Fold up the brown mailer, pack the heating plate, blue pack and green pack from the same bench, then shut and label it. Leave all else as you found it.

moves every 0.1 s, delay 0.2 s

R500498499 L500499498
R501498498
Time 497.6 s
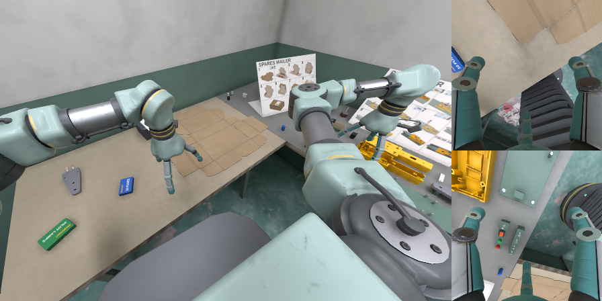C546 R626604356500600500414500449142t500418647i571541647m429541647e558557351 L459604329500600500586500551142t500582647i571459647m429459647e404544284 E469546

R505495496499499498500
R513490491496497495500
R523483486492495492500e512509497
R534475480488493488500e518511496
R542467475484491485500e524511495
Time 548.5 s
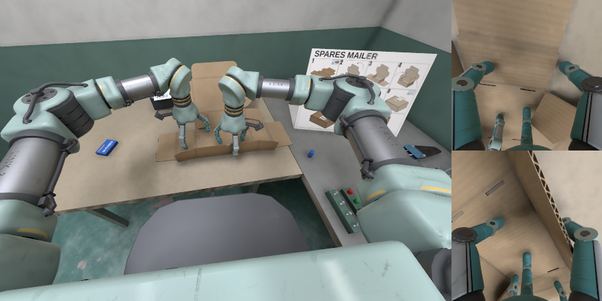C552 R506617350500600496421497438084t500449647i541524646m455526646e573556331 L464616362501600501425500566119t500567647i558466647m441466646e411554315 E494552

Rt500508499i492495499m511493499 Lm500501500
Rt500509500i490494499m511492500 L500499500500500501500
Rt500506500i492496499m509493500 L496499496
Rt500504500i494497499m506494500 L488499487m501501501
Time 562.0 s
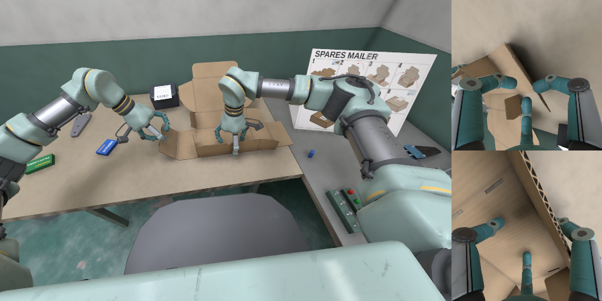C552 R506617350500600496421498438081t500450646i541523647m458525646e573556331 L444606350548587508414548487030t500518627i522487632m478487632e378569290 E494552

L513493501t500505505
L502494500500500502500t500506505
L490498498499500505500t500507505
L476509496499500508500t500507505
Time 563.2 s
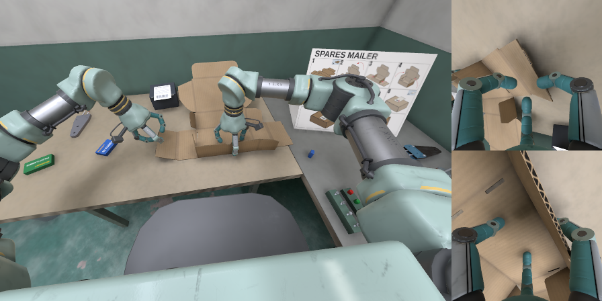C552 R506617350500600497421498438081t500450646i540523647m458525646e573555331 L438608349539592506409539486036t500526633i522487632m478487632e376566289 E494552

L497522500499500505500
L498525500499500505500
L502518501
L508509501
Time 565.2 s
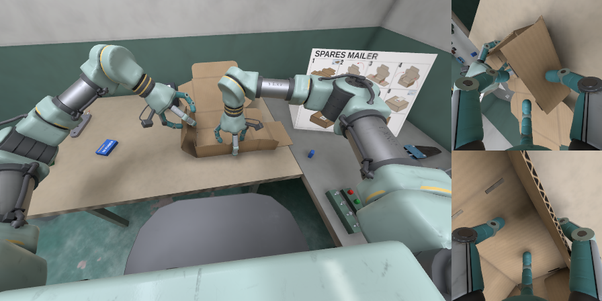C552 R506617350500600497421498438081t500450646i541523647m458525646e573555331 L472588354562578510423563488067t500541641i536479643m464479643e391568301 E494552

L477478496501500493500t500498502i502499503m498499503
L463468494501500493500t500508504i508495502m492495502
L459467494501500494500t500511504i507496501m493496501
L470476496501500496500t500512503
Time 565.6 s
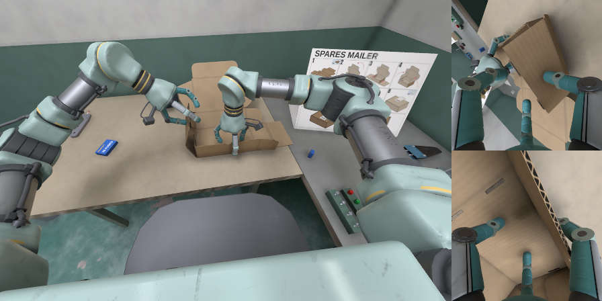C552 R506617350500600497421498438081t500451646i540523647m458525646e573555331 L468583354567574511427567489069t500539642i539478646m462478646e386568298 E494552

L486488498t500507502
hold
L501499500
hold
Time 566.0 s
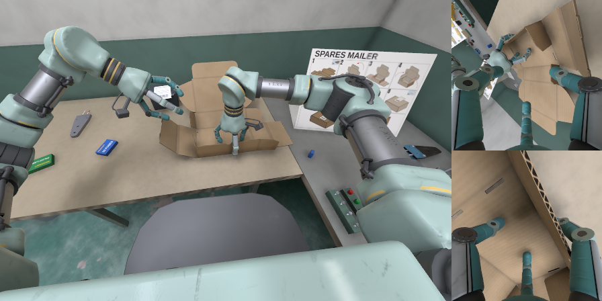C552 R506617350500600497421498438081t500450646i540523647m458525646e573556331 L459576352570571511430571490088t500553646i545474647m455474647e382565294 E494552

hold
hold
hold
L500500500
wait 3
R503506499 L493498497500504506500t500504501i504498500m496498500
R504499498m502498501 L486498495500508512500t500512501i511494500m488493500
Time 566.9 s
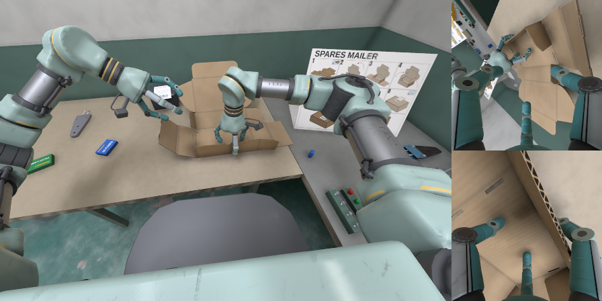C552 R506617350500600497421498438081t500450646i540523647m458525646e573555331 L458576352570571511430571490088t500553646i545474647m455474647e382565294 E494552

R505495495t500501500i499500499m501499501 L481496493500512517500t500521500i518490500m482490500
R505489490t500498500i503501499m499500501 L482497491500512518500t500516499i515491499m484491499
R504476485t500492500i508504499m494503500 L489499490501513519500t500511499i509494499
R503462484 L499503490501512519500
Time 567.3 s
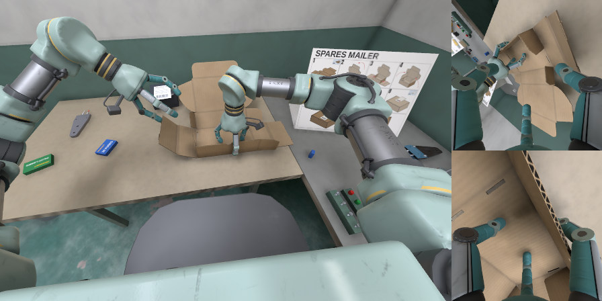C552 R507616348501600494422497438080t500451647i540524647m458525647e574554329 L453576349558581504419558498126t500572647i561465647m439465647e382556294 E494552

R502449489i506503500 L511507492501513519500t500502500
R504445496t500497500i504502500m497502500 L521511493500512518500t500499500i501500500
R516458510t500490500i509505500m491505500 L527514494500512518500
R530477521500500500500t500489500i510506500m490506500 L530515494501512518500
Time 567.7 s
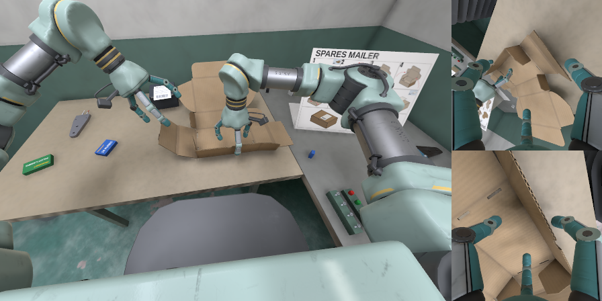C552 R508603344501600494422497438095t500444647i548527646m452528646e575545329 L453578347542591498410541510134t500576646i564463646m435463647e386548299 E494552

R541491529501500500500 L533515495501511517500
R544495531 L537515496501510515500
R544496531502501500500 L542516496500508512500
R544496531502501500500 L546516497501506509500
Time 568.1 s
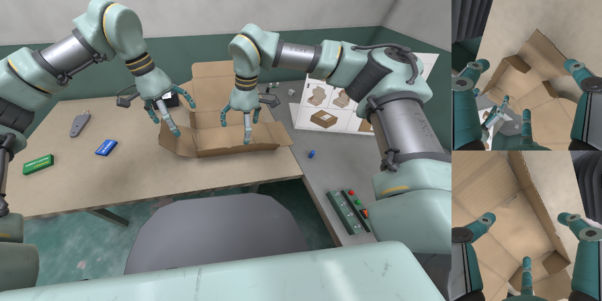C552 R519595353501600494422497438117t500434647i558533647m442534646e582539326 L464584345519598494405520525133t500575646i565463646m435463646e398543307 E494552

R543496532 L549517497500505507500
R542497533502501500500 L550518498501505507500
R540498534 L548519498500505507500
R539500535502501500500 L544522498501505506500
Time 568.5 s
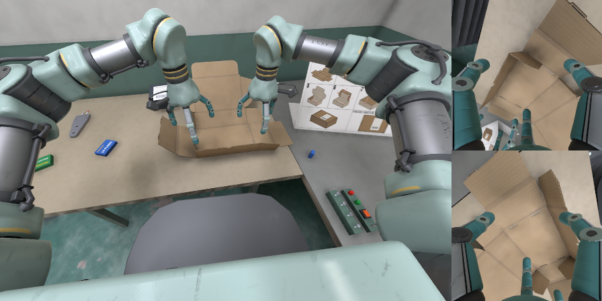C552 R532594363500600495421497439118t500433647i558533647m442534646e589538323 L478590344509599493406511531133t500575646i565463646m435463646e414542315 E494552

R538501537502501500500 L533529498500503504500
R536503538503501500500 L521537498501502502500
R533506537 L510544499
R530510533 L503547499
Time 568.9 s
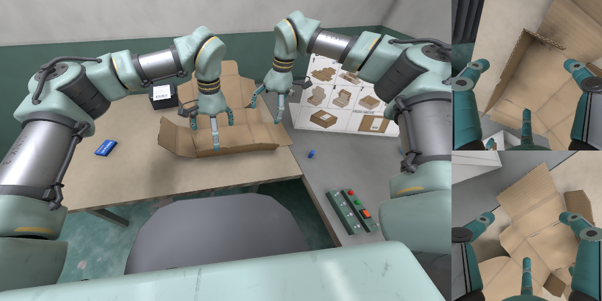C552 R548595378500600497420498440118t500433647i558533647m442534646e590538323 L492600344501600493407504536133t500575646i565463646m435463646e428546319 E494552

R525517528502501499500 L500540499500500500500
R519525521 L499530499
R512536512 L499521499
R506540506 L499518498t500497500i497502500m503502500
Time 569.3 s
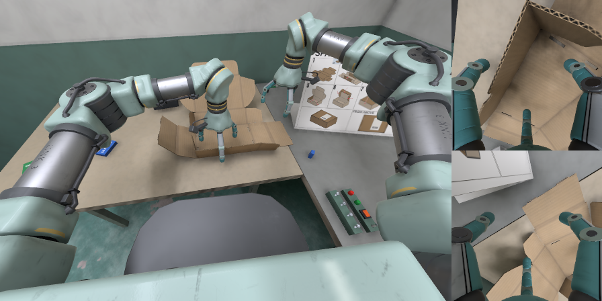C552 R557599388500600499420499440118t500433647i558533647m442534646e587541324 L494614344501600493407503536133t500575646i565463646m435463646e429556319 E494552

R501531501501500500500 L499513499t500493501i491505502m509505502
R498517500 Lt500481503i478513503m523513504
R489512497501498500500 L498512501t500467503i463521500m539522501
R482513492500495500500 L498512501t500459500i458524493m549529496
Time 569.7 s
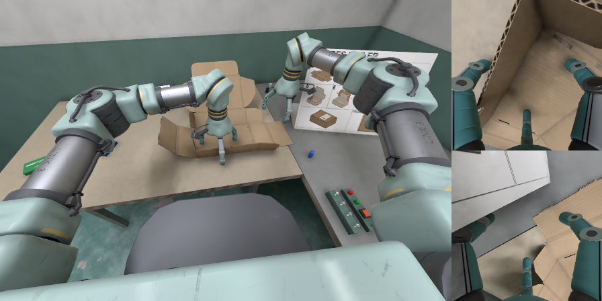C552 R559611391500600500420500440118t500433647i558533647m442534646e586548326 L494617345501600496407502536129t500575646i559466647m436463646e429558320 E494552

R484512486500489500500 Lt500469500i476514495m539524497
R493506481500485500500 L497514498t500471495i482510492m529518492
R499503475500481500500m502503500 L499513499t500479497i489508495m505503498
R498503469499479499500m506510501 L499512500t500484498i493506497m494497501
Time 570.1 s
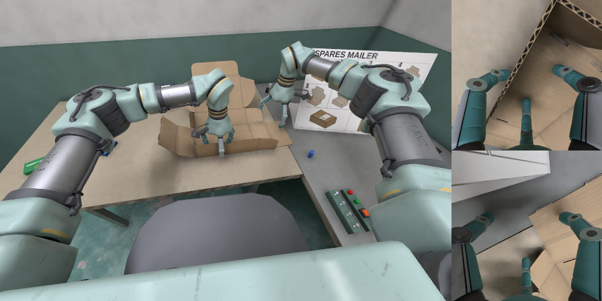C552 R555615389500600501424500435118t500433647i558533647m438527646e588550325 L493617346499600497407500536065t500554647i533479648m476486645e430557320 E494552

R494504468499478498500m507510501 L499511501t500494500i499503499m487492504
R490500471499481499500m504506501 Lt500497501i503501500m485492503
R485500473499487499500m503504501 L499511502t500508501i514495500m476486503
R481500474 L499511503t500500501i507499500m482490503
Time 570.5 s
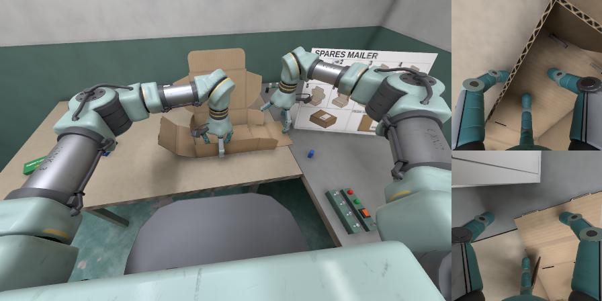C552 R554615379500600501441500419118t500433647i558533647m442534646e596550322 L493617347498600495407500536060t500547645i534478646m476486643e430557320 E494552

R478499478 Lt500506502i509496500m477487503
R475499482500499500500m500501500 L499511504t500502502i500500501
R471499488m499500499 Lt500504502i499500500m478487503
R467500493m498500499 L499512504t500504502i498501500m478488502
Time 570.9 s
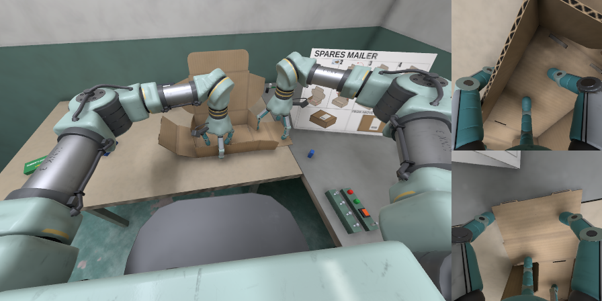C552 R547615370500600500448500415117t500433647i558533647m445536648e597549322 L493617347499600495406501535075t500547646i544475647m467480644e430557321 E494552

R465500499m498500499 Li498501500m478488502
R466500505m497500499 Lt500505502m478488502
R470499511m497499499 Lm480489502
R475499515 Lm480490501
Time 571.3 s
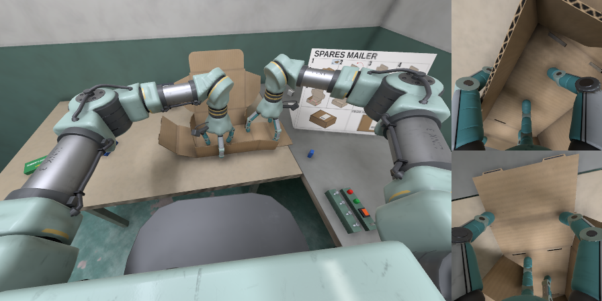C552 R537616369500600500448500414118t500433647i558533647m444535647e590550325 L493617348500600495406502535079t500547646i543476647m461477645e430557321 E494552

R481500518 Lt500506501
R487500516
R498500504m498500500 Lt500507501m481491501
R510499490 Lm482491501
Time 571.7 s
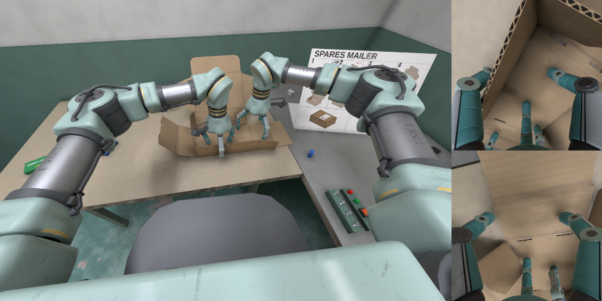C552 R529616374500600500448500414118t500433647i558533647m443534646e581550329 L493617348501600496406502535080t500547647i542476647m458475646e430557321 E494552

R522499482m498499500 Lt500507501
R530500482 L499514502
R534500488 Lt500508501m484492501
R534500493m501500500
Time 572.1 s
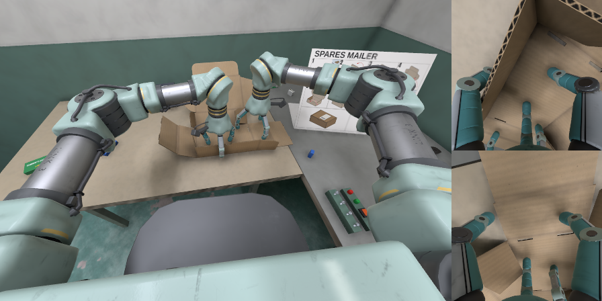C552 R534615370500600501448501414119t500433647i558533647m441533646e588550326 L493617348501600496407503536082t500548647i542476647m456475647e430557321 E494552

R523500498
R512500500 Lt500507500
Li500499500m485492500
hold
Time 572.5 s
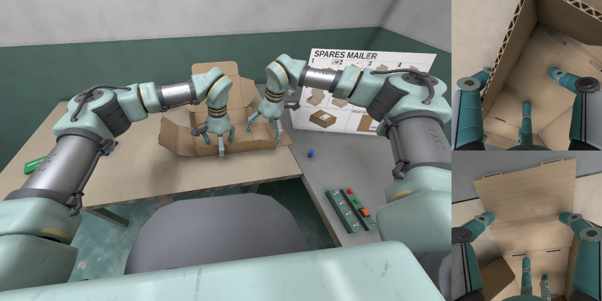C552 R542615368500600501448500414118t500433647i558533647m441533646e595550323 L493617348501600496407503536082t500549647i542476647m457475647e429557321 E494552

hold
Lm485493501
hold
R499500501
R499501502 Li500501500
R499501503 Lt500505501m486493501
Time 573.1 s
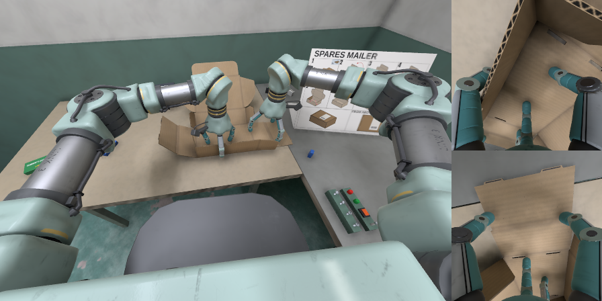C552 R543615368500600500448500414118t500433647i558533647m441533646e596550323 L494617348502600496407503536083t500549646i542475647m457475647e429558320 E494552

hold
hold
Lm486494500
hold
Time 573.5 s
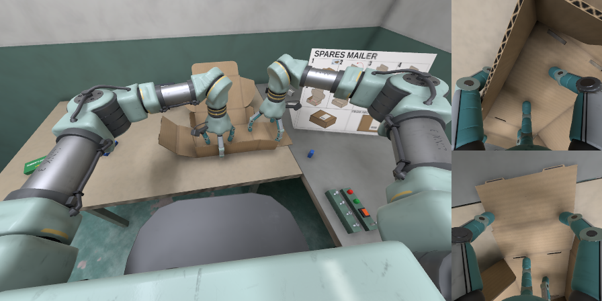C552 R543616369500600500448500414118t500433647i558533647m441533646e595550323 L494617348502600496407503536083t500549647i542476647m457475647e429558320 E494552

R503497497
R514488488
R525477477 Lt500504501m487494501
R531467470
R531462467 Lm487495501
